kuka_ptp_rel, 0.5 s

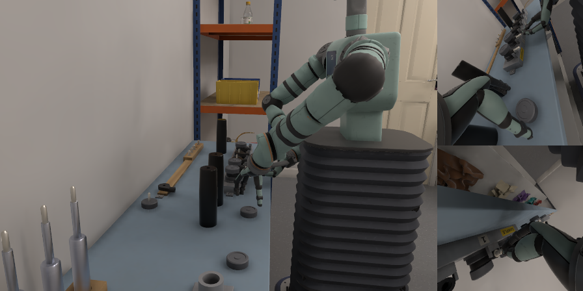R joints 55 21 -119 108 -15 -98 34, 324 16 55, 100 4 1, -3 90 -43, 0, tips 12 38 103, 18 44 105, 4 42 104. L joints 32 86 -72 121 59 -19 13, 331 290 57, 0 0 -100, -65 76 0, 81, tips 13 8 104, 18 -86 105, 3 -87 105. Torso joints 286. Base. Camera 283 1220 451, 14 -96 -25, -99 -15 1

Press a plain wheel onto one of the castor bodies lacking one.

R: PTP_REL {A1 -2.64, A2 0.33, A3 2.46, A4 3.16, A5 1.06, A6 -4.53, A7 0.96}
R: GRIP(23.3)
R: SET_thumb({thumb_x -0.7, thumb_y -26.6, thumb_z 2.9})
R: SET_index({index_x 1.1, index_y 21.7, index_z 2.5})
R: SET_middle({middle_x -0.8, middle_y 16.3, middle_z 1.9})
L: PTP_REL {A1 -3.05, A2 -3.23, A3 0.86, A4 -2.89, A5 -3.88, A6 0.77, A7 0.69}
L: GRIP(52.9)
L: SET_thumb({thumb_x 0.0, thumb_y -14.9, thumb_z 1.2})
L: SET_index({index_x 0.0, index_y 13.9, index_z 1.2})
L: SET_middle({middle_x 0.0, middle_y 14.0, middle_z 0.0})
